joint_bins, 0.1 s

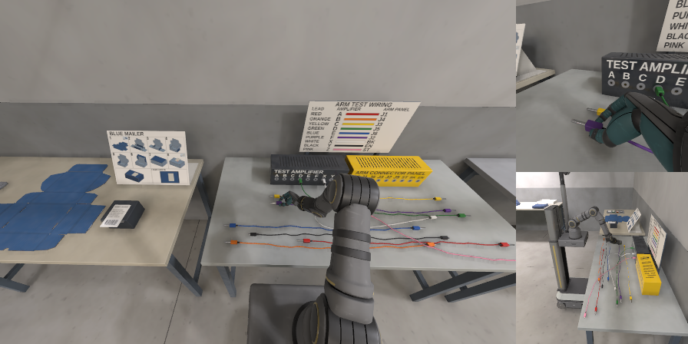R joints 12 52 1 104 -70 -43 86, 547 64 42, 2 70 -71, 100 -4 0, 3, tips 13 28 104, 14 50 106, 5 37 54. Torso joints 584. Base. Camera 22 161 760, 71 2 -70, 3 -100 0

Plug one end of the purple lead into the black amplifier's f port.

128 124 128 133 147 132 121 2 128 128 128 128 128 128 128 128 128 128 128 128 128
